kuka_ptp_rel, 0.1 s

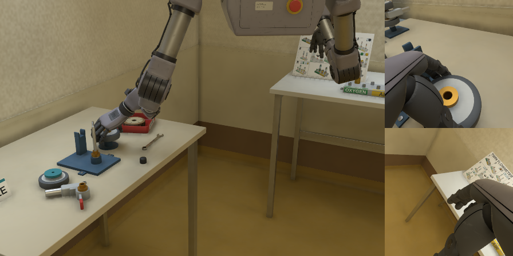R joints 15 17 115 15 -92 7, 522 -339 325, 0 0 -100, 100 0 0, 96, tips 15 -12 123, 26 105 124, 5 106 125, -16 106 122, -40 102 103. L joints -20 23 82 -27 -64 145, 294 566 60, 42 20 -88, 42 -91 0, 96, tips 14 10 123, 25 -99 125, 5 -101 125, -15 -97 122, -38 -93 108. Torso joints 653. Base. Camera -1372 304 737, 93 -5 -37, -5 -100 0

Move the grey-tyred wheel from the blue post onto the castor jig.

L: PTP_REL {A1 -0.79, A2 0.68, A3 2.37, A4 0.91, A5 -1.60, A6 -0.50}
L: GRIP(81.0)
